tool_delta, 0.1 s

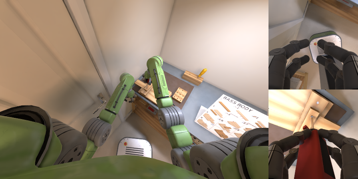R 123 597 489, 1 96 28, -99 -3 15, 10, tips 20 -10 143, 18 16 145, -18 26 145, -18 -21 145. L -46 674 349, 0 100 0, 94 0 -34, 14, tips 18 15 147, 18 -15 147, -18 -15 147, -18 15 147. Base. Camera 794, 0 83 55, 100 0 0

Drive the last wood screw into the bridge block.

R509497517502505501490t498523486i500460474m501457477r501543475 L501500500500500500501t500500500i500500500m500500500r500500500 B500500500
